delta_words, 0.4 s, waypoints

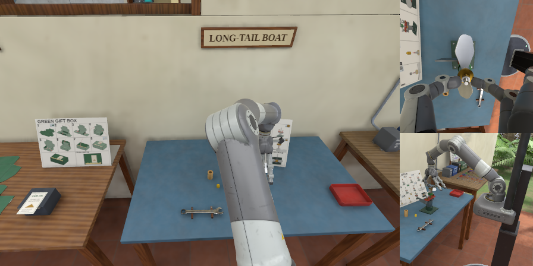R 274 698 630, 0 100 -7, 1 -7 -100, 18, tips 0 -22 158, 30 125 157, 0 20 160, -30 118 163. Base. Camera 927, 0 63 78, 100 0 0

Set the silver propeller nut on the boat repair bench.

R right 1 up 1 tipaway 0 close 10t500502500i500500500m500492500r500507494 B500500500
